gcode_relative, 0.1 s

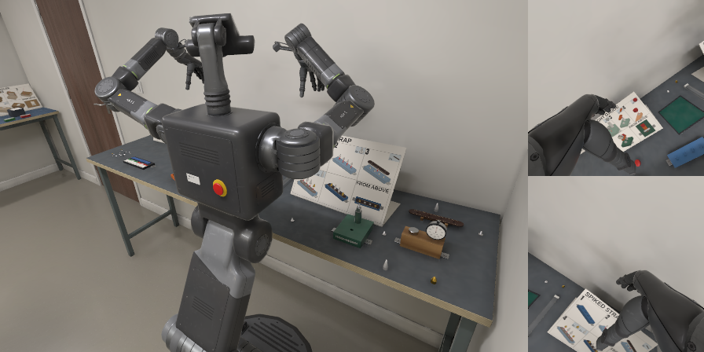R 504 20 454, 0 0 -100, 100 0 0, 96, tips 15 -12 123, 21 106 124, 4 106 125, -13 107 122, -28 104 102. L 358 492 481, 0 0 -100, -100 0 0, 96, tips 15 12 123, 21 -106 124, 4 -106 125, -13 -107 122, -28 -104 102. Base. Camera -547 -554 699, 70 55 -45, 59 -80 -7

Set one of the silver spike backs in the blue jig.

T2 G91 G1 X0.2 Y1.0 Z-3.6
